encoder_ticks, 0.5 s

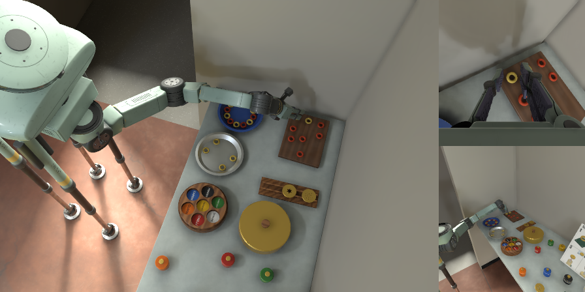R joints -69 72 66 79 147 78 -67, 841 466 65, 47 53 -71, 86 -46 23, 33. Torso joints 618. Base. Camera 883 -435 1473, -17 41 -90, 92 39 1
1258,2867,2802,2942,3722,2931,1288,33,618,0,0,2048

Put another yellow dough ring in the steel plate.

1271,2851,2813,2909,3738,2898,1288,33,618,0,0,2048
